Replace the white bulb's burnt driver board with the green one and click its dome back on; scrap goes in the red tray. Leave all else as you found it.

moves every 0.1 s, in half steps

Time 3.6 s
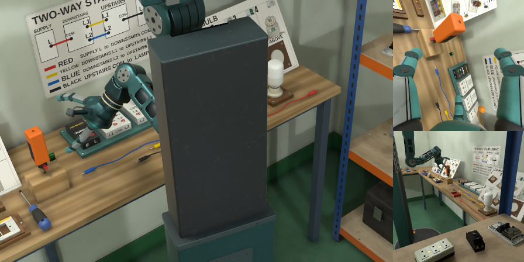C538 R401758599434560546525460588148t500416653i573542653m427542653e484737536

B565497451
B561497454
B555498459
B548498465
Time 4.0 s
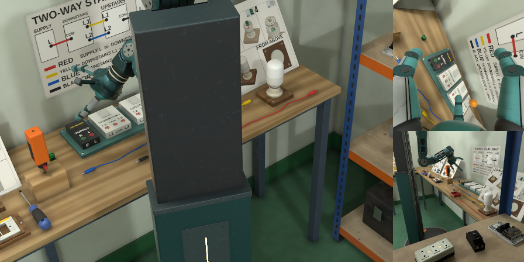C538 R405759634441560554536460584148t500416653i573542653m427542653e478737561

B540498470
B530499477
B520499487
R499498492 B509499495
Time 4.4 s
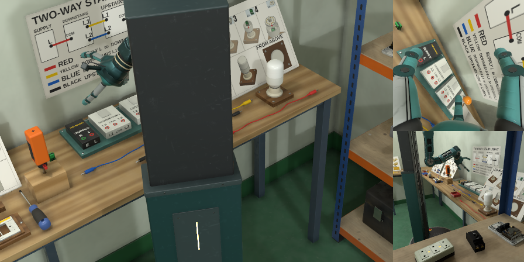C538 R408759650444560557541461582148t500416653i573542653m427542653e476737574

hold
hold
hold
R501500502
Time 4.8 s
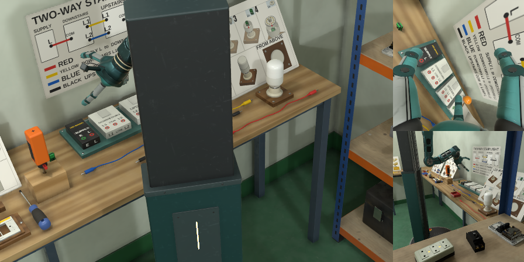C538 R408758648444560557541460582148t500416653i573542653m427542653e476737575

hold
hold
hold
hold
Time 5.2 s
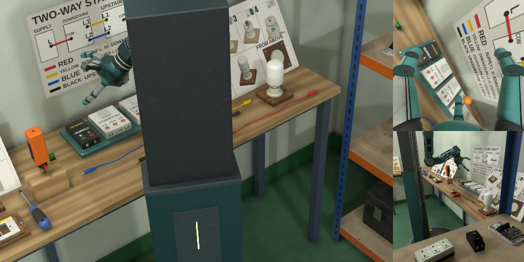C538 R408758649444560557541460582148t500416653i573542653m427542653e476737575

R489506491493504498500t500502500i499499500m501499500 B500500500
R475514487485508499500t500504501i495497502m505497502
R460522482476510497500t500514504i482490505m518490505
R451528478471512495500t500503500i497498500m503498500
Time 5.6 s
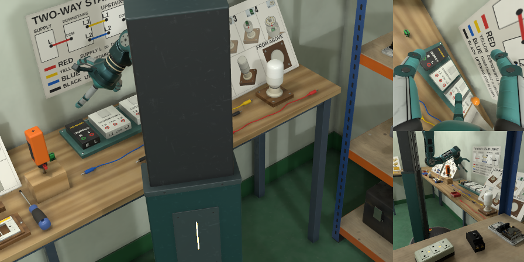C538 R402762646449568552546470584132t500424655i564537656m436537656e476738577

R445532474466514494500t500506499i496498498m504498498
R444532470465516495500t500499499i501501499m499501499
R442532471465516497500t500512502i484491502m516491502
R443532473467516496500t500499499i500500499m500500499
